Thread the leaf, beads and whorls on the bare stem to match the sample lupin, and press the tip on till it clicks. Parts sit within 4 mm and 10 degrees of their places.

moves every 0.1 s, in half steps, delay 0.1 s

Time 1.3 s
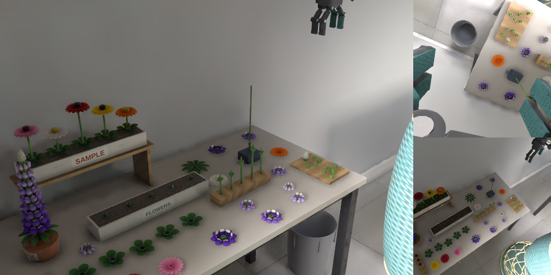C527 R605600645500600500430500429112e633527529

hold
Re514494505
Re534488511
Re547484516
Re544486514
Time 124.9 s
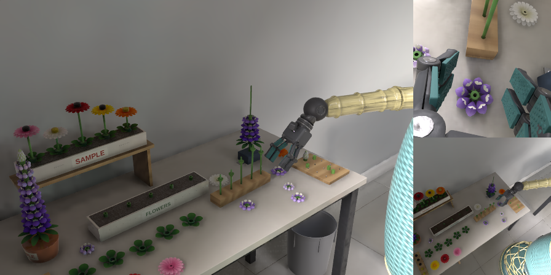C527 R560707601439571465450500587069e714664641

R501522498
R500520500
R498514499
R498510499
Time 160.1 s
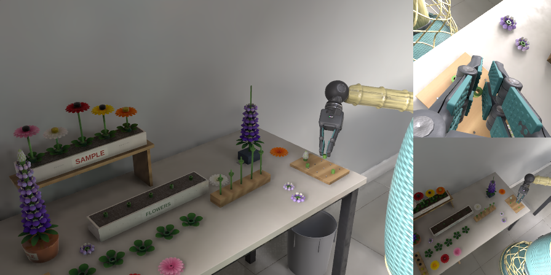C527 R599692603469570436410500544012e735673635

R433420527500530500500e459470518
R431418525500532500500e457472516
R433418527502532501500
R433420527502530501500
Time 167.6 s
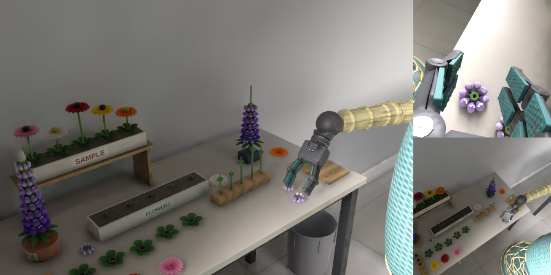C527 R570704557450570450429500571059e706676639

hold
R500502500
R500508500
R500514500500502500500
R500516500
R500520500502502501500
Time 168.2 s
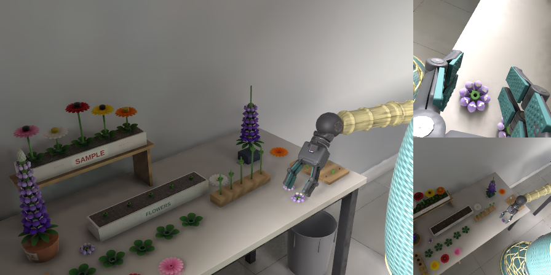C527 R570707558450570450430500571059e706678639

R500522500
R500520500501502498500
R500516500
R500510500
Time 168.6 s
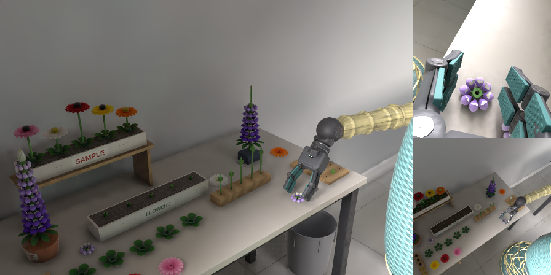C527 R570711558449571451431500572059e706679638

R500506500
hold
hold
R498498499500500500487
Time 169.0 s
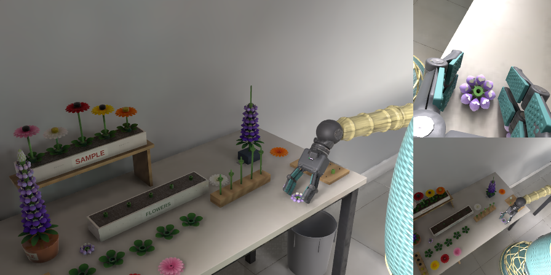C527 R570712558449571451431500572059e707679638

hold
R500500500
hold
hold
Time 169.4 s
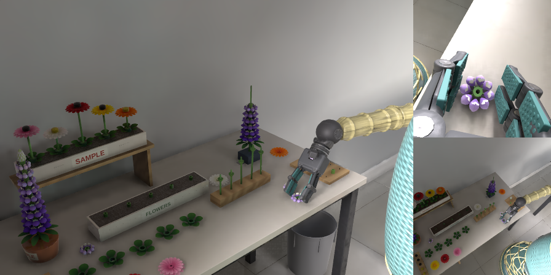C527 R570712558449571451431500572047e707679638

R500500500500500500497
hold
hold
hold
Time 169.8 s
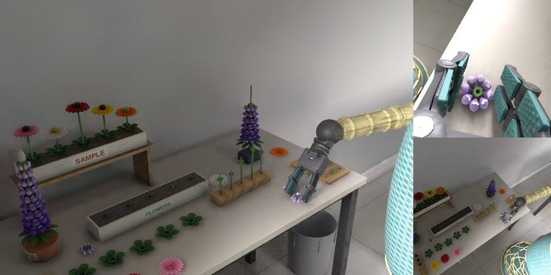C527 R570712558449571451431500572044e707679638

hold
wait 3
R498494499
R497484501e496500499
R494468508
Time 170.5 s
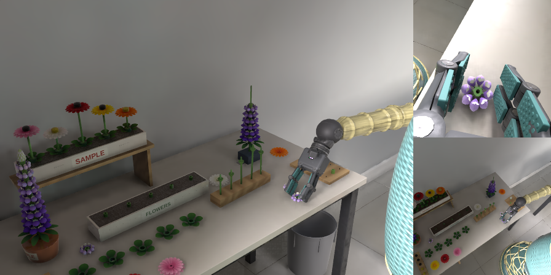C527 R570710558449571451431500572044e706679638

R492452519
R484436533500502500500
R479428544500504500500
R474422552500504500500e492464509
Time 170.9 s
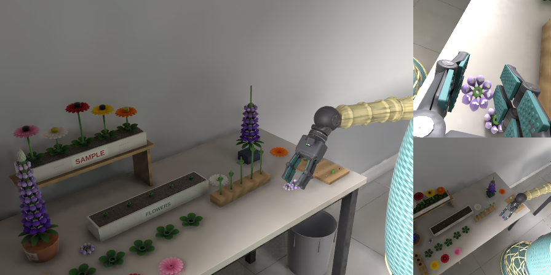C527 R567698564449571452432500573044e705671640

R471420560
R470422562500502500500
R470422562500504500500
R470420562500504500500e485462507
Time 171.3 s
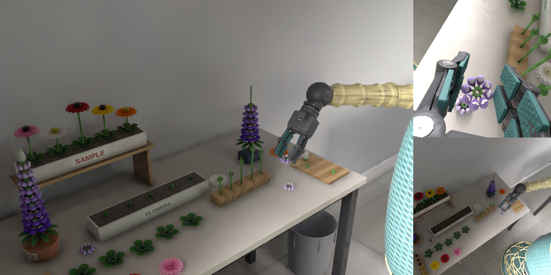C527 R560680578448571453433500574044e702663642

R471422563500504500500e482468505
R470422562500504500500e478466504
R470422562500504500500e478462504
R471422560502504501500e476464503
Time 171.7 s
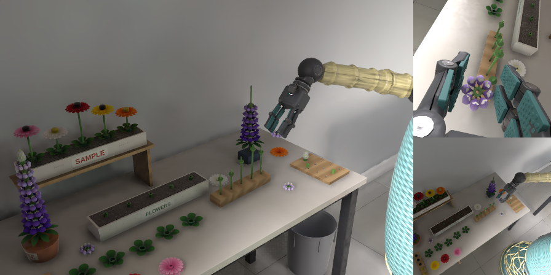C527 R554663591447571454435501576044e697655643

R471422563502506501500
R470420562
R470422562500504500500
R470424562500504500500
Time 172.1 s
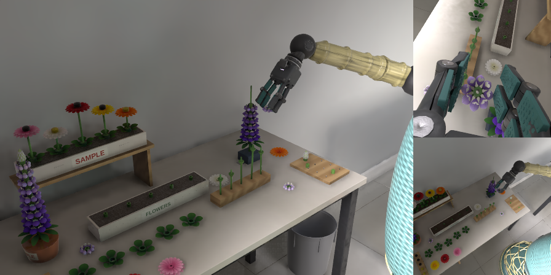C527 R547645605445571456438500578044e691646643

R471426560500504500500
R470440562502504501500
R470458562502504501500
R472480558e471494497
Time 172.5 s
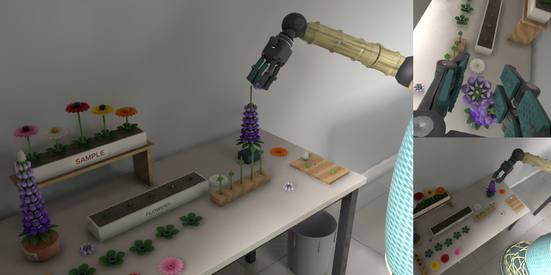C527 R541632619444571457439500580044e684638642

R477498550
R483512535
R488514521
R494512508
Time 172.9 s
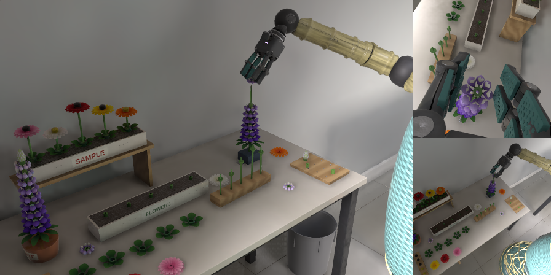C527 R537633627444571457440500580044e680639642

R498506503
R500502500
hold
hold
hold
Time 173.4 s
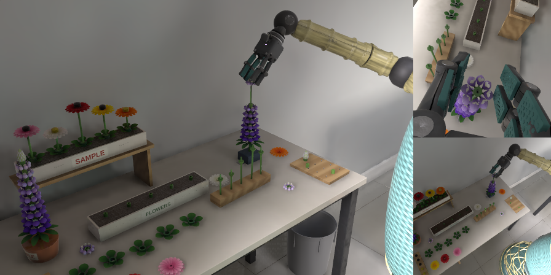C527 R537634627443571458440500580044e680640642

R497502498
R494504498
R496506499
R498504499
R500504500
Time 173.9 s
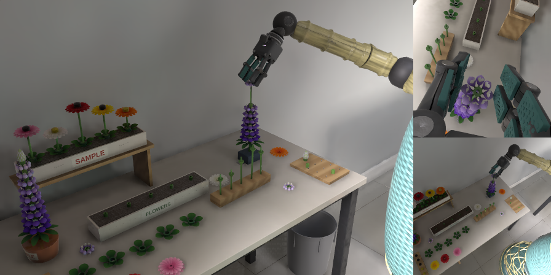C527 R536635627443571458440500580044e679640642

R500504500
R498506499
R499506497
hold
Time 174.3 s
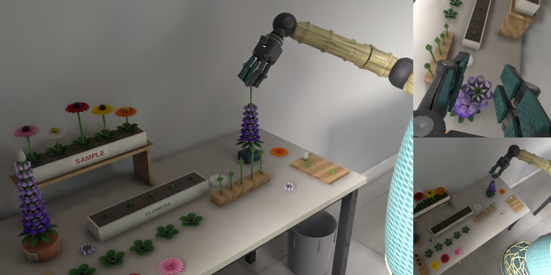C527 R536636627443571458440500580044e679641642

hold
R500500500
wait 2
R500504500
R498512499
R498522499
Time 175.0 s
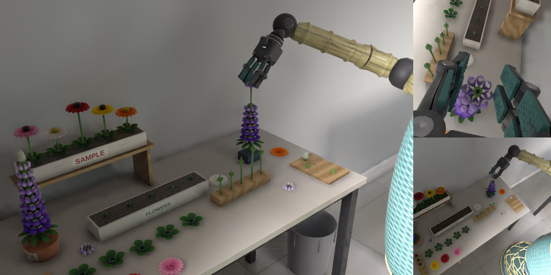C527 R536637627443571458440500580044e680642642

R500532500
R501542498
R501548498
R500542500
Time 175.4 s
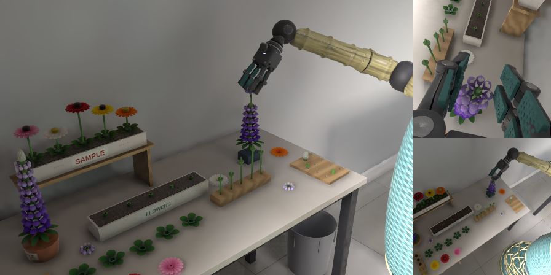C527 R536645627443571458440500580044e681646642

R500534500
R500520500
R500512500500500500515
hold
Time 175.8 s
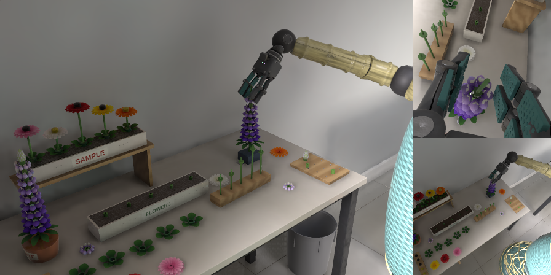C527 R536651627443571458440500580044e682649642

R499502497
hold
hold
hold
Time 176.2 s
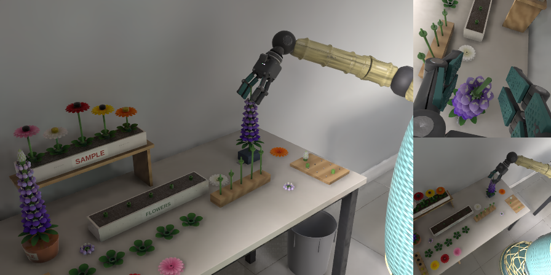C527 R536652627443571458440500580059e682649642

R505496503
R512490508
R523480516
R534476521
R549480517e542502502
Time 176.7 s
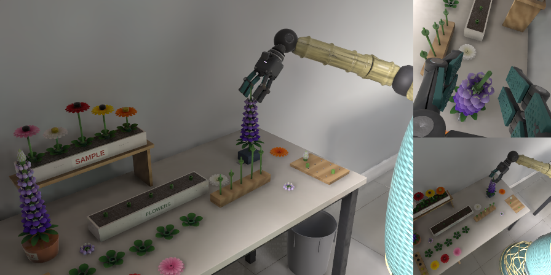C527 R540649630443571458440500580060e686647643

R559490507500500500467
R566510490498498499500
R568530472
R569548460500496500500
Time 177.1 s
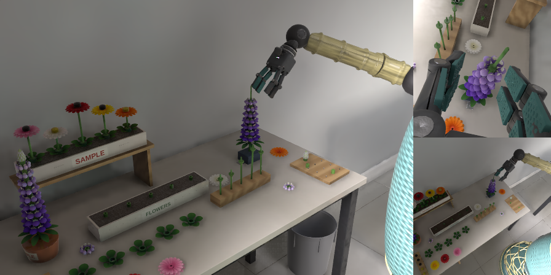C527 R553649630444571457440500580034e700650643

R571556454
R569558453
R570558451498496499500e572538487
R570556451
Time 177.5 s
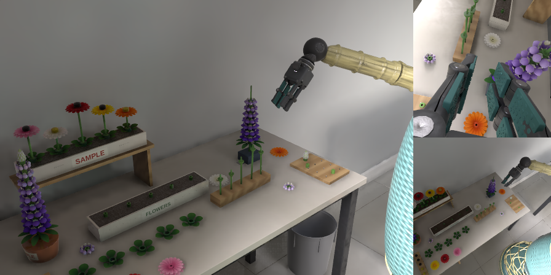C527 R568661620444571457438499579026e717657641

R569558450498496499500
R570558451500496500500
R570558451
R569556453498496499500
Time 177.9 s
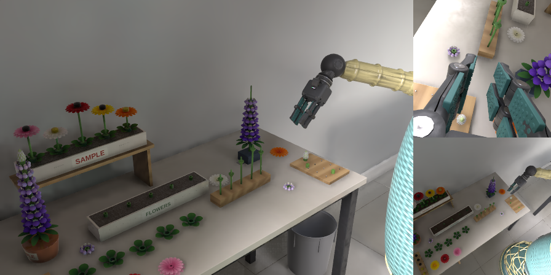C527 R584674610445571456437499577026e734662636

R569558453e571524471
R567556452500496500500e570522469
R566556453e567518466
R557556459
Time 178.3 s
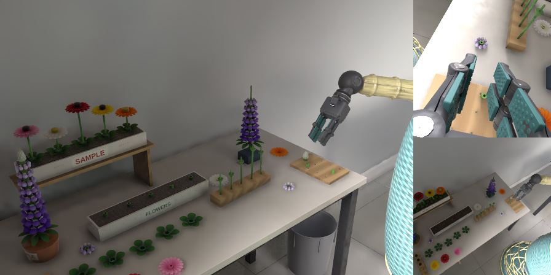C527 R599686599446570454435499576026e750667629

R547554467498498499500
R532546478
R518538488501498498500
R507526493
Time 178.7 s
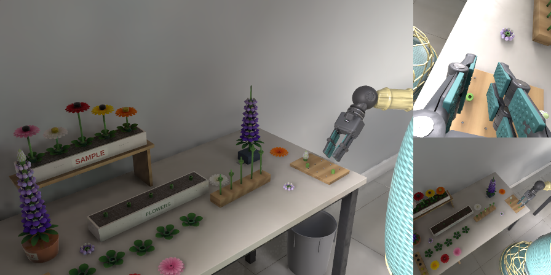C527 R608697593446570454435500576026e758669625

R501514498
R499506502
hold
R498500499
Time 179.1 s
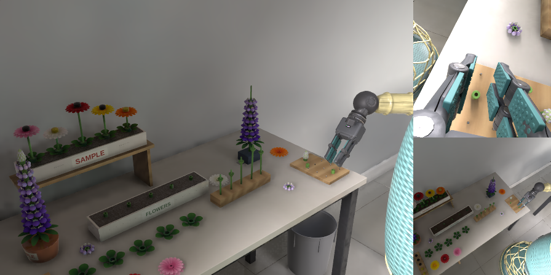C527 R608700593447571454434500575026e759669625

hold
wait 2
R500504500500500500492
R500510500
R497518501
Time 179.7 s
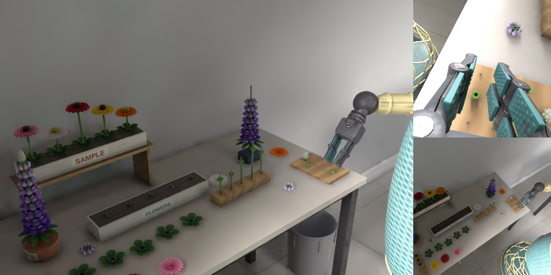C527 R608701593447571454434500575019e759670625

R497522501
R498522499
R500520500
R500514500
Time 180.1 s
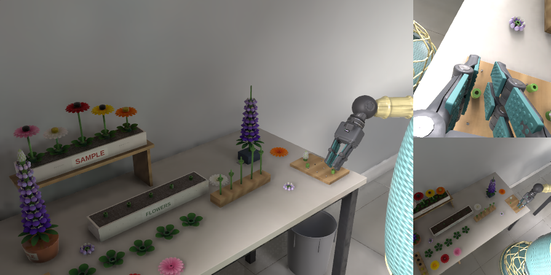C527 R608706593447571454434500575018e759671624

R500508500
hold
hold
R498500499500500500491
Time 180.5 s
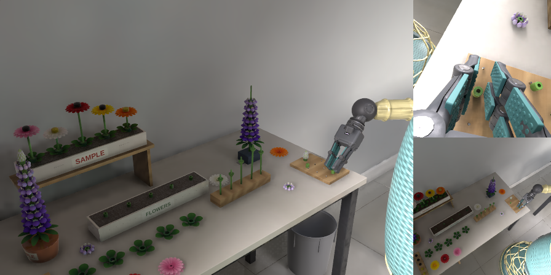C527 R608707593447571454434500575018e759671624

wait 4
R500500500500500500497
R500500500500500500497
R500500500500500500497
R500500500500500500505
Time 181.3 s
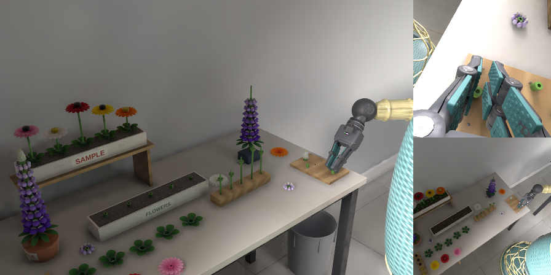C527 R608707593447571454434500575013e759671624

hold
hold
R498492499
R497484501
R491470503e488498506
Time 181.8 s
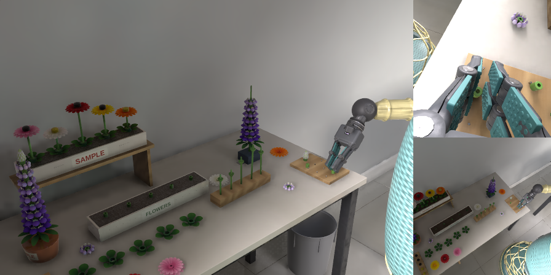C527 R608706593447571454434500575012e759671624

R480454508e479498512
R467440516
R454432521500502500500
R444426525
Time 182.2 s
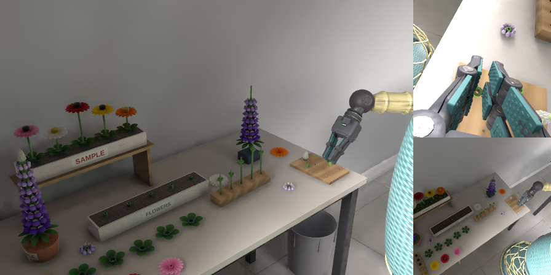C527 R603696596447571454434500575012e751668629

R439426528500502500500
R435426530500502500500e431478533
R436426529500502500500e426482529
R436426529500504500500
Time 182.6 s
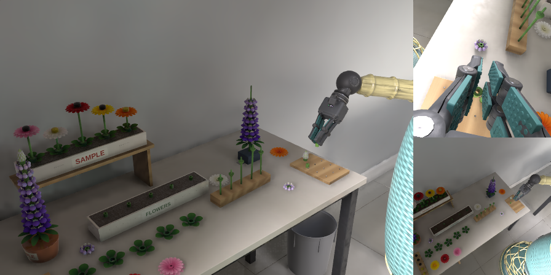C527 R590680602446571454435500576012e736664636

R435426530
R435426530
R436426529502502501500
R436426529502504501500
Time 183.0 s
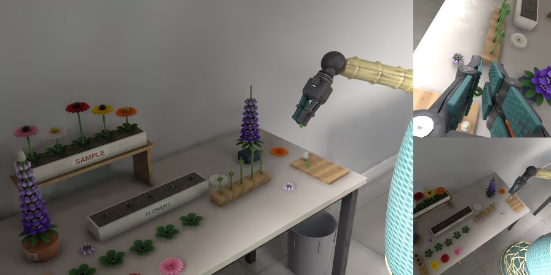C527 R576663609446571455436501577012e720656640

R436424529e428470513
R437426532500504500500e427470510
R435428530e431460508
R435428530e428458506
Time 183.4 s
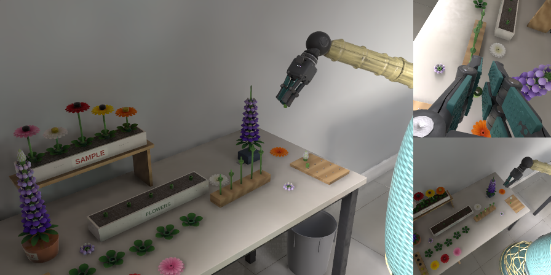C527 R562647616445571456438501578012e704648643

R432430531502504501500
R431440533
R432456531
R439474528
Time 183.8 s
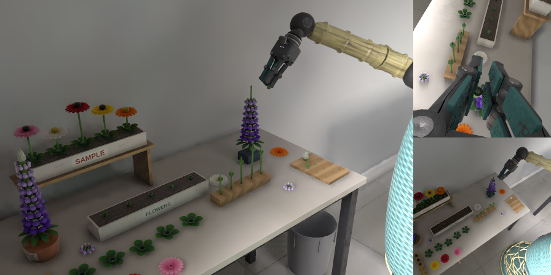C527 R547633623444571457439500579012e687640643

R450492524
R467506516
R482514509
R492512504
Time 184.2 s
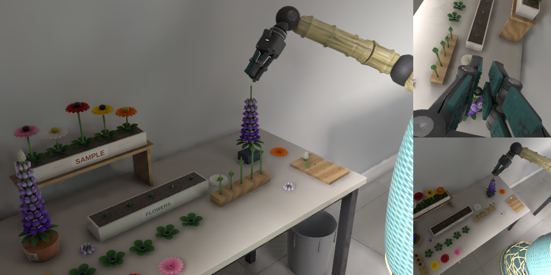C527 R538631627444571457439500579012e680638642

R496508502500502500500
hold
hold
hold
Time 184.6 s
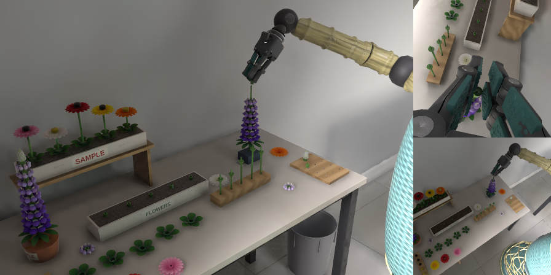C527 R537633628444571458440500580012e680639642

R497502498
R492504497
R494506498
R498508499
R501508498
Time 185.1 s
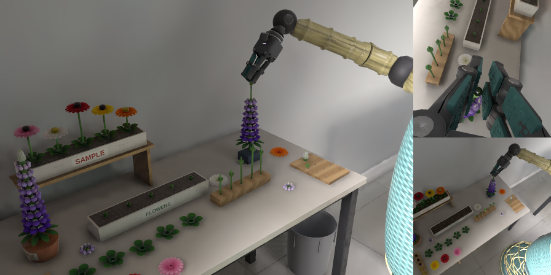C527 R536634627444571458440500580012e679639642

R500508500
hold
hold
hold
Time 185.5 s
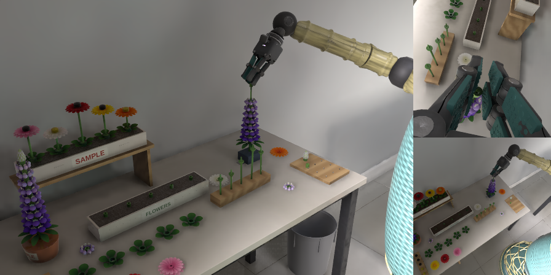C527 R536635628444571458440500580012e679640642

R501508498
R501516498
R500530500
R498540499e504530501
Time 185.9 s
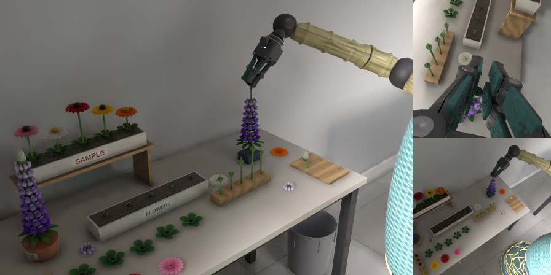C527 R536639627444571458440500580012e680642642

R498544499
R500538500
R501524498
R501516498500500500510
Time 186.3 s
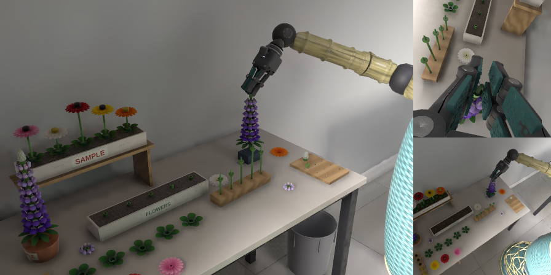C527 R536647627444571458440500580012e681647642

hold
hold
hold
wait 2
R505496503
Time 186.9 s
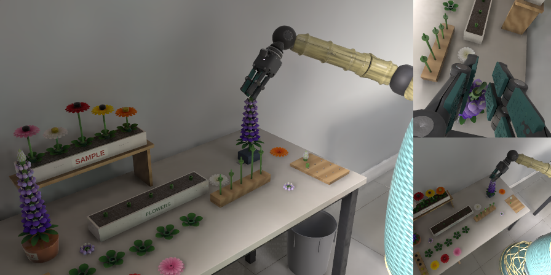C527 R536648627444571457440500580023e681648642

R512488508
R521472515
R530456520
R535436527
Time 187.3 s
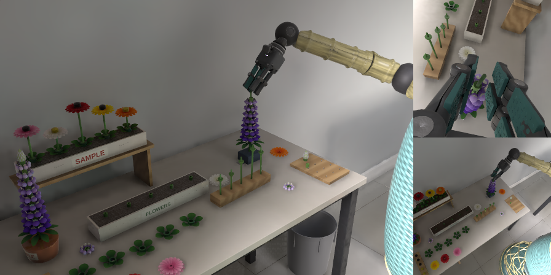C527 R541642631444571458440500580023e684645642

R538422529500500500532
R533420523
R523426516
R510446507
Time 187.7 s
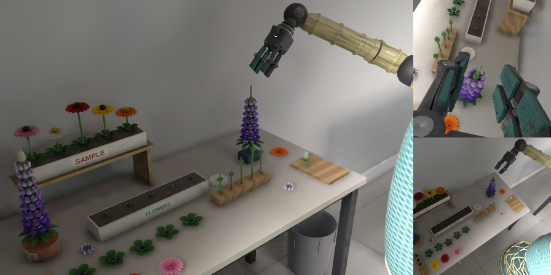C527 R548625636443571458440500580055e687636642

R503466502
R500486500
hold
hold
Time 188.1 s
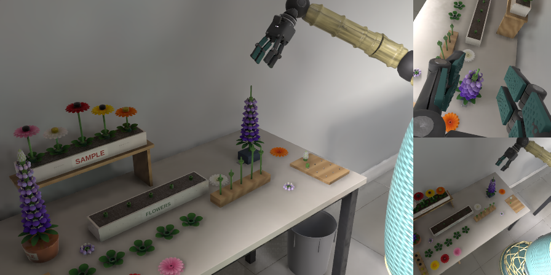C527 R548621636444571457440500580055e687634642

hold
B500500507
B500500520
R494502498 B500500535
B500500547
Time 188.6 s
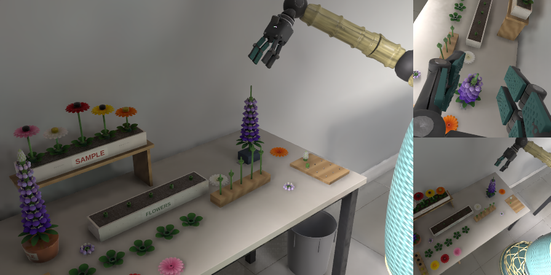C527 R542621632445571455437500578055e677634643

R495500497 B500500558
R498498496 B500500566
B500500571
B500500573
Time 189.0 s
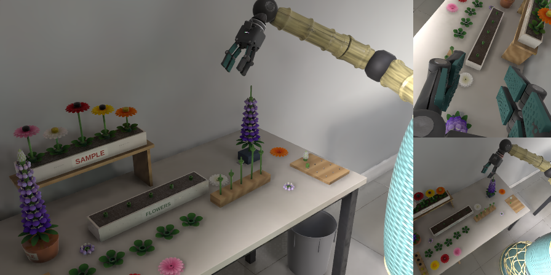C527 R514621608454571446424500565055e643634644

B500500573
B500500569
B500500561
B500500552
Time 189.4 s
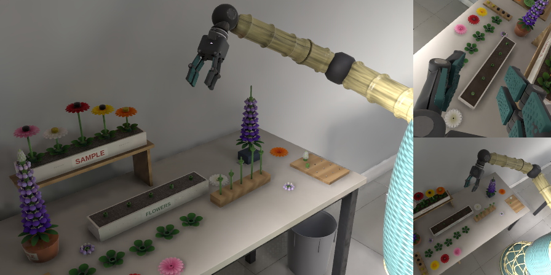C527 R487621574467571438412500547055e607634637

B500500540
R503500502 B500500527
B500500513
R504498505
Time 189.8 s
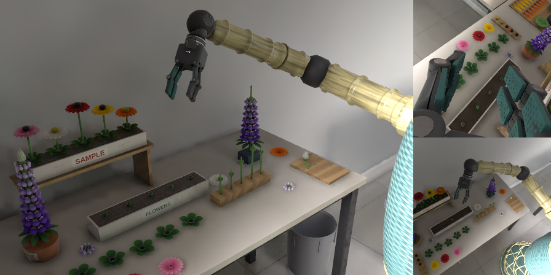C527 R477621555474571435407500538055e593634632

R502498504
hold
hold
hold
